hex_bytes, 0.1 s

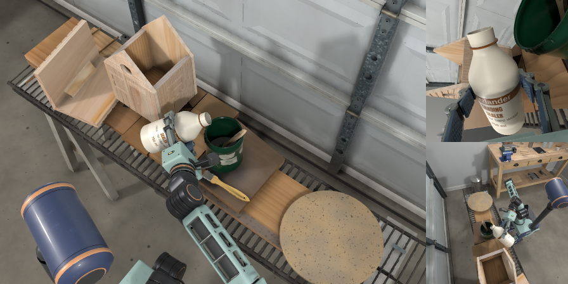R -128 1149 740, -11 35 93, 49 83 -25, 80. Camera 1358, -3 86 52, 100 3 0

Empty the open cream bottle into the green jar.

8157E87F18427C88D675B
